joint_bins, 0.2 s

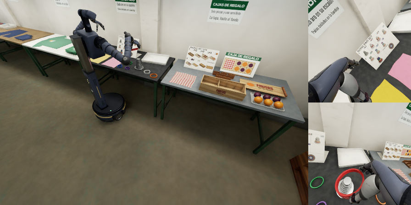R joints 21 68 3 134 68 -85 58, 448 -293 1132, 10 32 -94, 98 -18 4, 85, tips 15 -4 125, 20 96 127, 4 95 126, -12 94 122, -28 95 107. L joints -8 79 49 122 86 -98 24, 388 431 1213, 0 0 -100, -100 0 0, 96, tips 15 12 123, 21 -106 124, 4 -106 125, -13 -107 122, -28 -104 102. Torso joints 751. Base. Camera -575 -1648 1777, 51 50 -70, 70 -71 0

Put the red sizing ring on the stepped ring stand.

128 128 128 128 128 128 128 197 128 125 127 128 127 128 128 131 128 128 131 128 128 130 127 128 127 128 128 128 128 128 255 128 128 128 128 128 128 128 128 128 128 128 128 128 128 128 128 121 128 117
